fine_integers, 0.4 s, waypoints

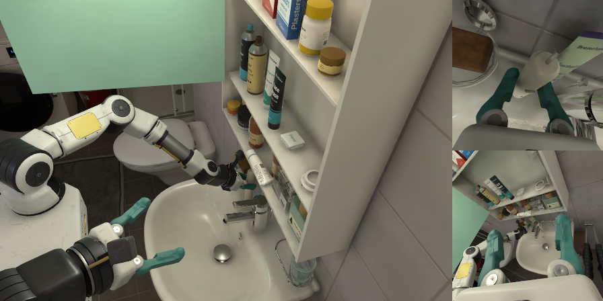R 326 -196 1466, 84 46 -29, 36 -87 -33, 72. L 653 252 956, 80 6 -60, 8 -100 0, 24. Camera 327 -502 1913, 22 68 -70, 95 -30 1
32571,-19566,146574,-21880,-1612,-14823,7200,65337,25240,95573,-27765,-1147,-13891,2387

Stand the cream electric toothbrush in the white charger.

32528,-19614,146591,-21873,-1616,-14833,7200,65085,25110,96173,-27769,-1117,-13803,0
